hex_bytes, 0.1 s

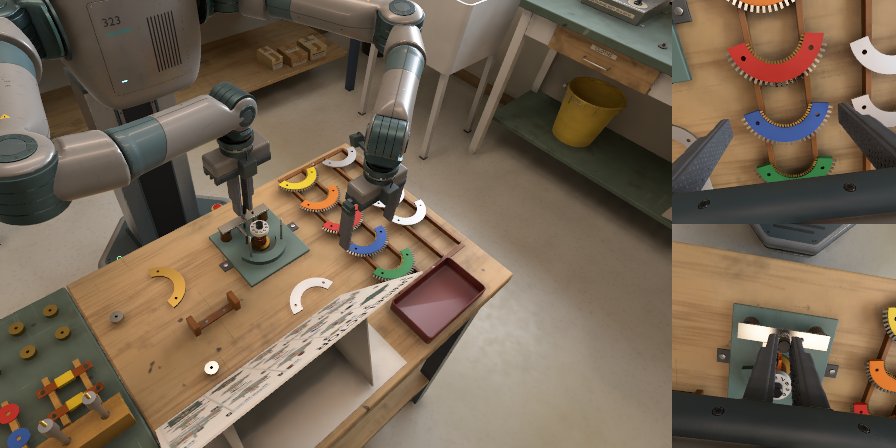R -142 740 674, 0 100 0, 74 0 67, 15. L 138 767 652, 0 100 0, 75 0 66, 128. Base. Camera 821, 7 76 65, 100 -9 0

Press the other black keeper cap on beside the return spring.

7FF80081B800800800FF07FF7FC7FA800800800000800800800
